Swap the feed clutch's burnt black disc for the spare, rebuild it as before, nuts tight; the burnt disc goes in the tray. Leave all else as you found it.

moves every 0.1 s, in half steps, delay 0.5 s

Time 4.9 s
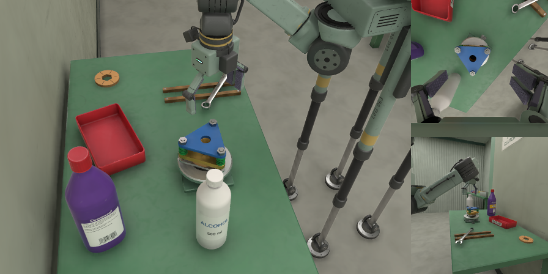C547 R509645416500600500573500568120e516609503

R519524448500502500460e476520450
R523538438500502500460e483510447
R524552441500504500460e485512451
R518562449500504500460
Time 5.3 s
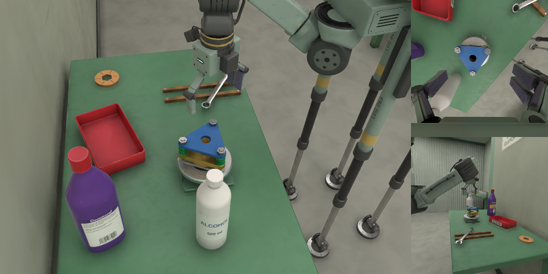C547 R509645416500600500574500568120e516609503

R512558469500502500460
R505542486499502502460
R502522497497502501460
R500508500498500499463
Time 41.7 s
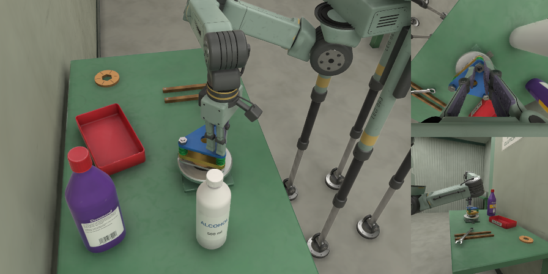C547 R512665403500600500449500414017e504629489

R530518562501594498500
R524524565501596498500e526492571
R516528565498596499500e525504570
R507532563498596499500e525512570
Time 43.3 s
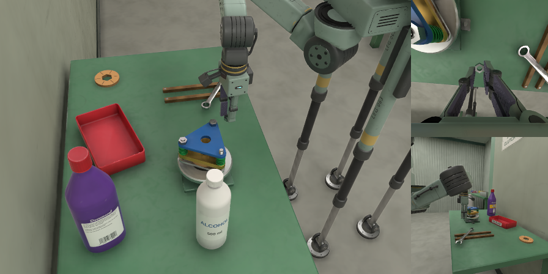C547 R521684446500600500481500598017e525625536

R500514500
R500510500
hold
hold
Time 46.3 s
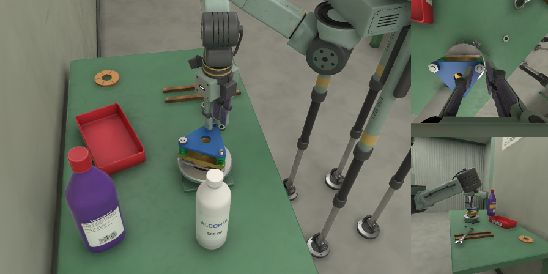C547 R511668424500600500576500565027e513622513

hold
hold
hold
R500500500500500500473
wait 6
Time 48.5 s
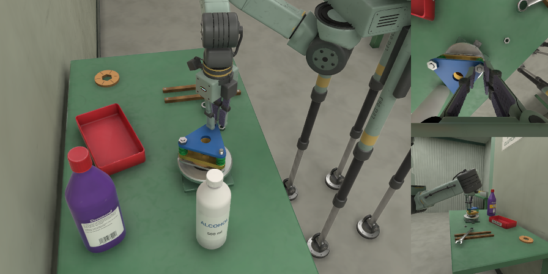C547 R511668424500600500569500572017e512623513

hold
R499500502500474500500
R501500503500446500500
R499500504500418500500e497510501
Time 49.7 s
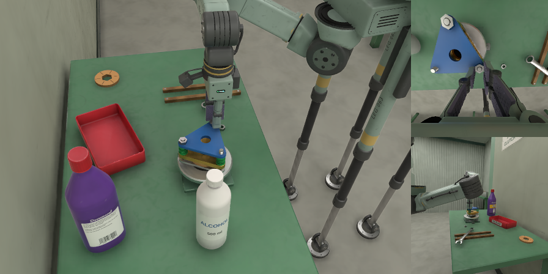C547 R511668425500600500476500597017e510629513

R494500498498392499500e503494502
R494500498500394500500e498502499
R495500497500394500500e501496498
R495500497500396500500e496506495
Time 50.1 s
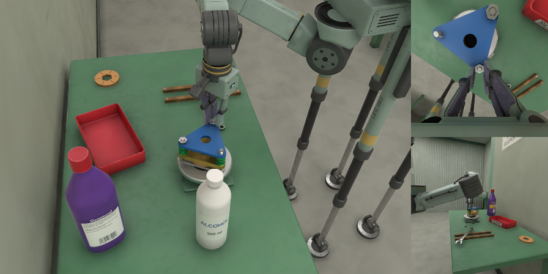C547 R510668426500600501415500553017e511628514

R496500495500394500500e499498497
R496500495500394500500e496504495
R497500493500394500500e501494496
R499500494500394500500e497502493
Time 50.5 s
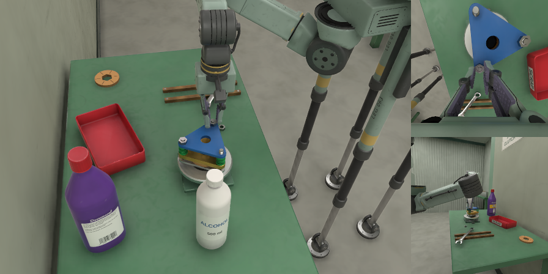C547 R509668426500600500402500478017e511628514

R499500494500394500500e501494496
R502500494500392500500e497502493
R502500494500392500500e501492496
R503500495500392500500e497502493
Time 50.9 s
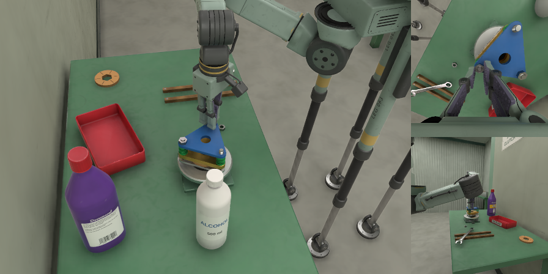C547 R508668426499600500445500417017e510629514

R503500495500394500500e501494496
R505500496500394500500e496506495
R504500498500394500500
R504500498500408500500
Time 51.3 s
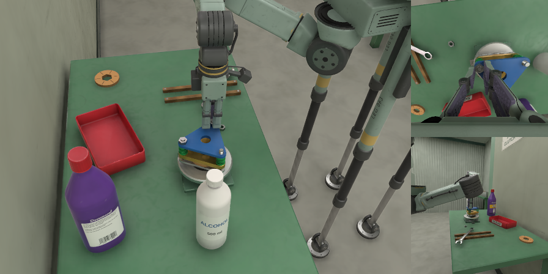C547 R508668425500600500517500402017e510628513

R503500499500428500500
R503500499500460500500
R500500500
hold
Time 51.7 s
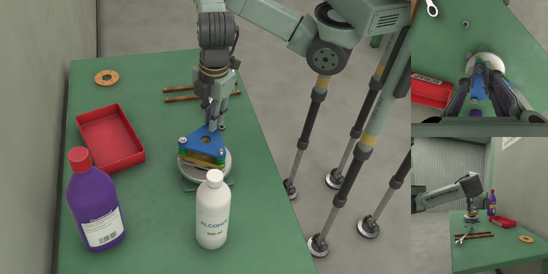C547 R509668424500600500581500441017e510628512

hold
R500500500500506500510
R500500500500514500500
R497500501500532500500
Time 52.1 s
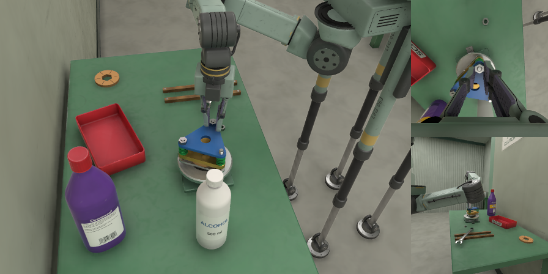C547 R509668424500600500599500489017e507634510

R497500501500554500500e512472508
R496500502500580500500
R496500502500600500500
R498500503500608500500
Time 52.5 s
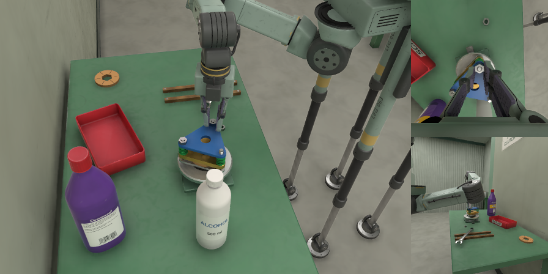C547 R509668424500600500599500489018e507634510

R497500505500610500500
R498498506500610500500
R498500506500608500500e513480509
R499500504500610500500e503500507
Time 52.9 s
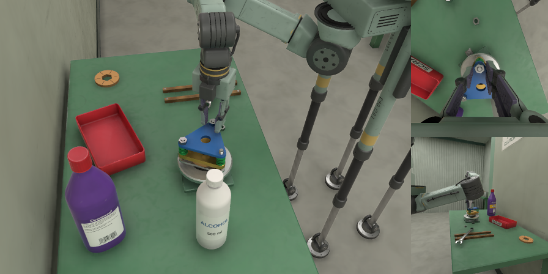C547 R509668424500600500588500453027e509629511

R501500503498610499500e501502506
R502500504500610500500e498506503
R504500505500610500500e504496505
R502500504500610500500e502500504
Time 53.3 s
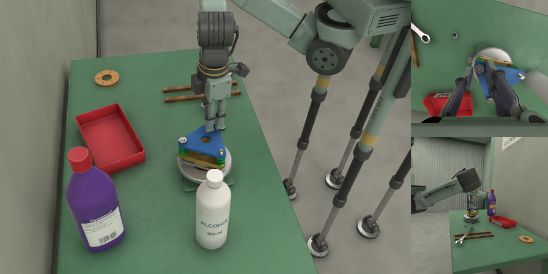C547 R508668425500600500529500404027e514620514

R503498502500612500500e504496505
R504500501500612500500e501500503
R506500502500612500500e499502502
R504500501500610500500e502498501
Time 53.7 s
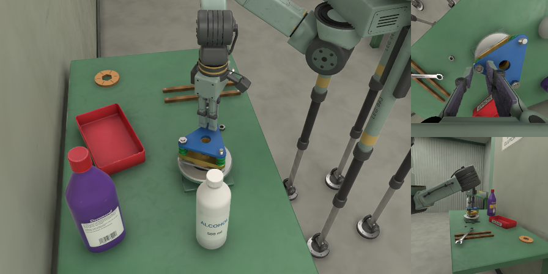C547 R508668426500600500452500413027e514620515

R504500501500610500500e498504499
R506500499500612500500e501500498
R505500496500612500500e499500497
R503500495500612500500e498500496
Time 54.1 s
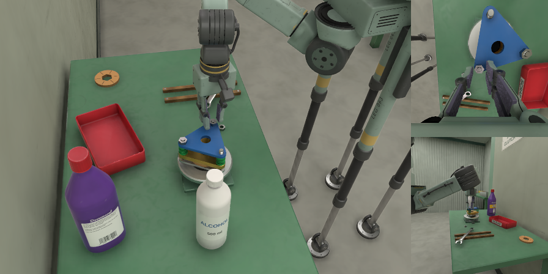C547 R509668426500600500403500474027e515619516

R503500495500612500500e498498496
R502500497500612500500e496504495
R501500496500610500500e498500496
R499500494500612500500e498500496
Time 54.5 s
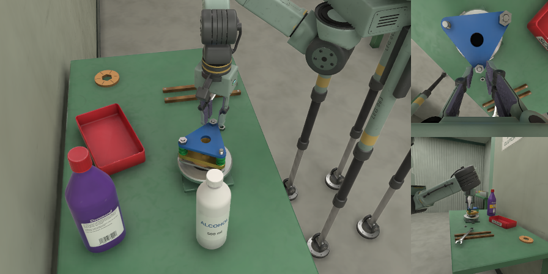C547 R510668426500600500413500550027e515620516

R499500494500606500500e496502495
R498500496500592500500e496506495
R498500496500572500500
R499500497500542500500
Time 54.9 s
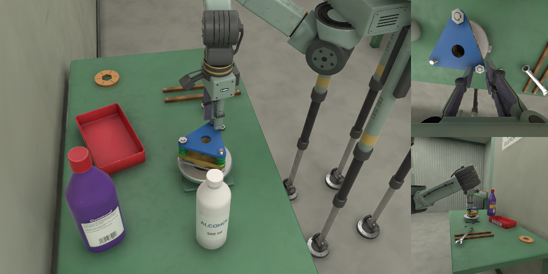C547 R511668425500600500476500597027e514620515

R500500500500516500500
hold
hold
R500500500500494500485
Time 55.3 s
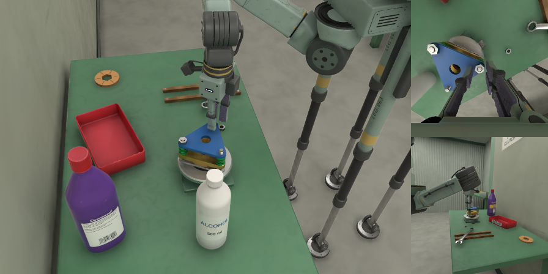C547 R511668424500600500549500587027e514620514

R500500500500486500500
R502500501500466500500
R502498501500446500500e484530499
R501498503500420500500
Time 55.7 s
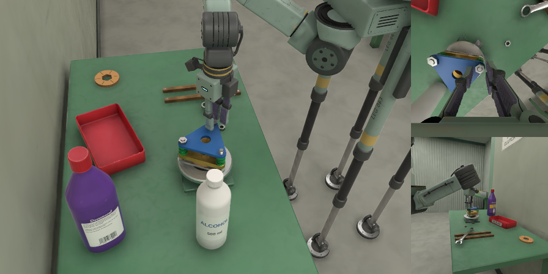C547 R510668424500600500565500576027e515618514

R501498503500404500500
R499498504500394500500e488530499
R499498504500388500500e494518501
R498498503500388500500e504496505
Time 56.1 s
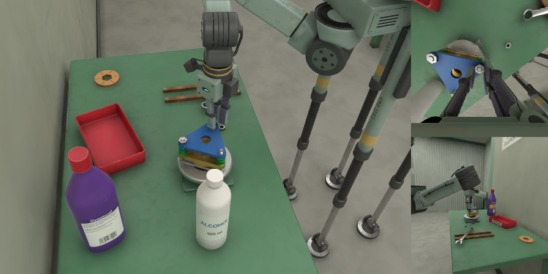C547 R511668424500600500555500583018e514620514

R498496503500390500500
R496496502500390500500e502496504
R496496502500390500500e502496504
R496496502500392500500e504492505
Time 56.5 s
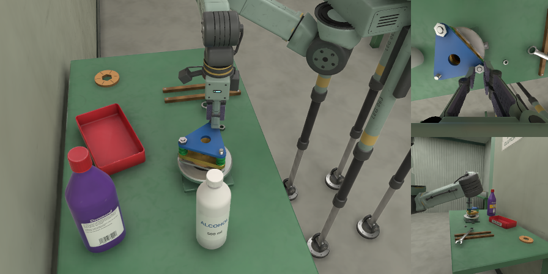C547 R511668425500600500494500600017e510628513

R494496501498392499500e501502503
R496496499498390499500e502498501
R494496498500390500500e502494501
R494494498500388500500e500498500
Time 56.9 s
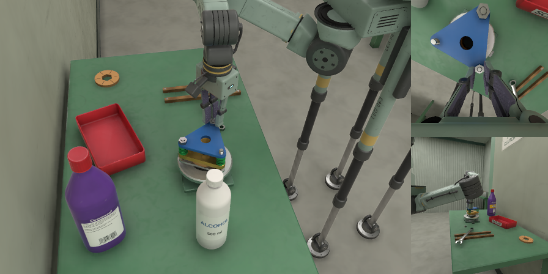C547 R510668426500600500424500565017e510629514

R495494497500390500500e499498497
R495494497498392499500e498502496
R496494495498392499500e499498497
R496494495499388502500e496504495
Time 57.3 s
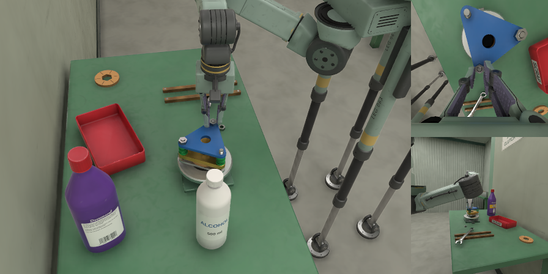C547 R509668426500600500400500492017e511628514

R499494494499388502500e499498494
R499494494500390500500e498500496
R501494496500390500500e499496494
R502494494500392500500e498498496
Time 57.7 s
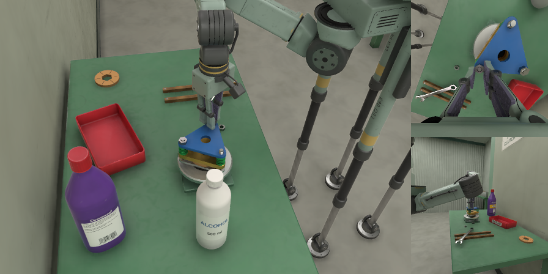C547 R509668426500600500435500424017e510628514

R502494494500390500500e503488499
R503494495498390499500e498502496
R502494497498394499500
R504494498500406500500
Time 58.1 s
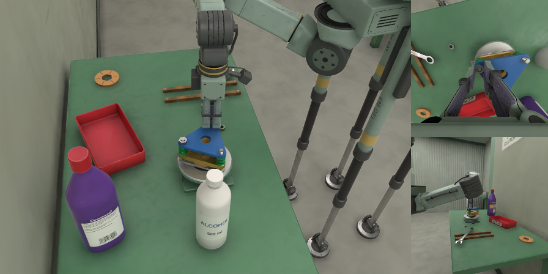C547 R508668425500600500510500401017e510628512

R504494498500426500500
R501494498500458500500
R501494498500484500500
hold
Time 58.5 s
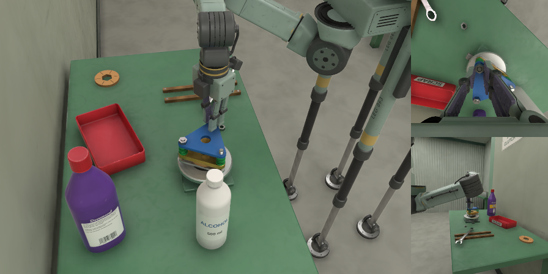C547 R509668424500600500577500436017e510628512

hold
R500494500500508500510
R498494499500516500500
R498496499500534500500e508478506
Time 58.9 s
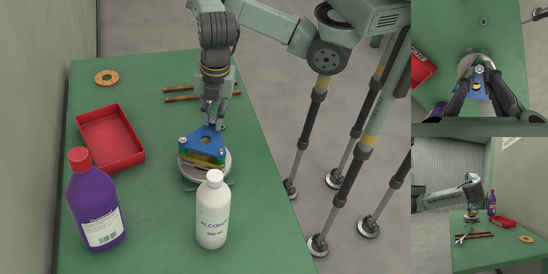C547 R509668424500600500599500484017e507634510

R499502502500554500500
R498502503500580500500
R497500505500598500500
R495500504500610500500
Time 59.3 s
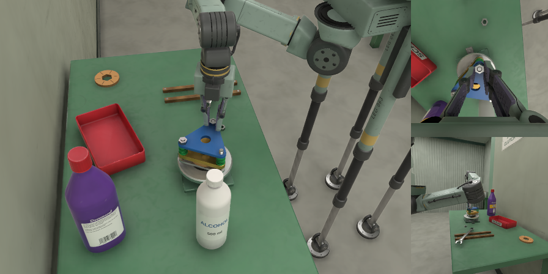C547 R509668424500600500599500484018e507634510

R497500505500610500500
R498500503500612500500
R499500504500610500500e513478509
R501500506500610500500e503500507
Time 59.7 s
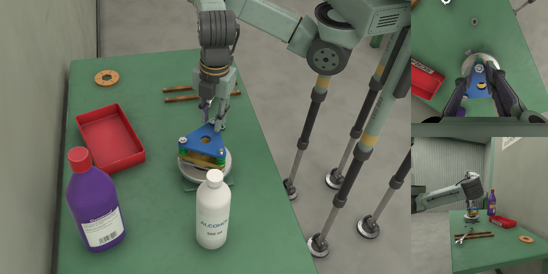C547 R509667424500600500586500449027e509629511

R501502506500608500500e503502507
R502502504500610500500e499506504
R502500504500610500500e504496505
R503500502500612500500e501500506
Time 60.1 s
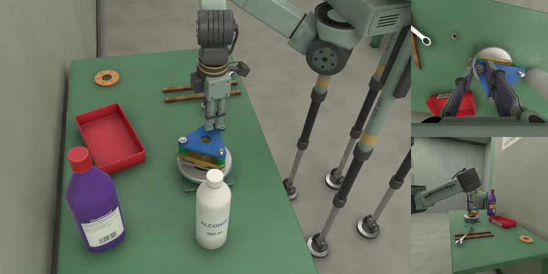C547 R508667425500600500525500403027e514620514

R505500503500610500500e504496505
R506500502500610500500e501500503
R504500501500612500500e499504502
R504500501500610500500e502500501
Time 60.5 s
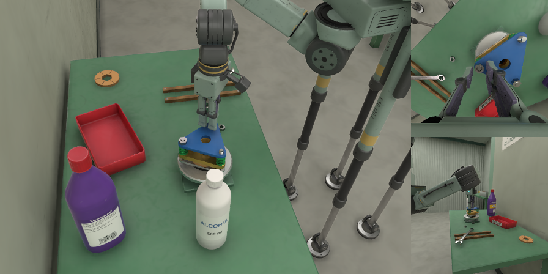C547 R508668426500600500448500414027e514620515

R504502501500610500500e498504499
R504500498500610500500e499498497
R505500496500610500500e498500496
R503500495500612500500e498502496
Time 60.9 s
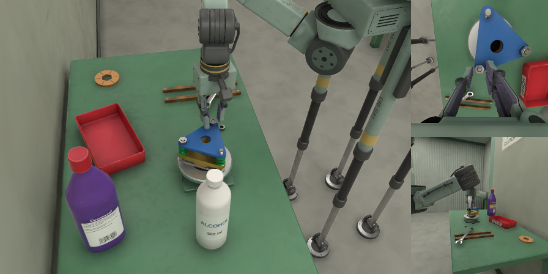C547 R509668426500600500402500479027e515619516

R503500495500612500500e499498497
R501500496500610500500e496502495
R501500496500610500500e499498494
R499500494500612500500e499498494
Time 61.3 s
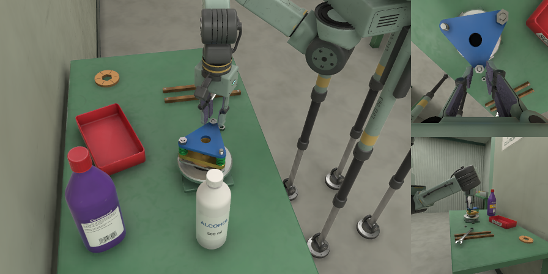C547 R510668426500600500416500555027e515620516

R499500494500608500500e496502495
R499500497500592500500e495506494
R499500497500574500500
R498500499500542500500
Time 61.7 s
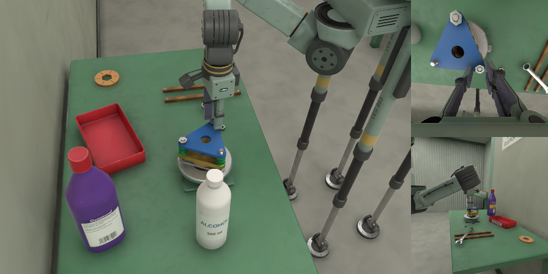C547 R511668425500600500480500598027e514620515

R498498499500516500500
R500500500
hold
R500500500500498500485
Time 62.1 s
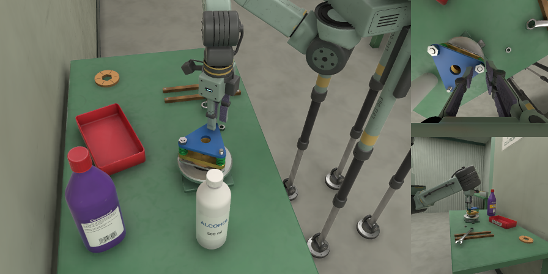C547 R511668424500600500553500585027e514620514

R500500500500494500500
R500500500500486500500
R502500501500466500500
R502498501500446500500
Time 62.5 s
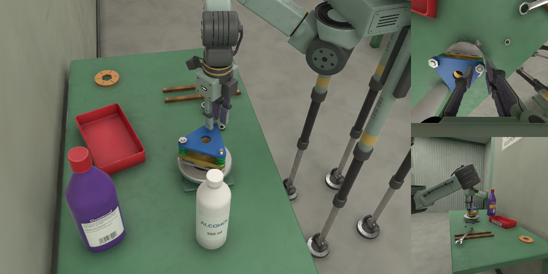C547 R511668424500600500568500573027e515618514

R501498503500422500500e481542496
R499498504500402500500
R499498504500390500500e487532498
R499498504500388500500e494514501
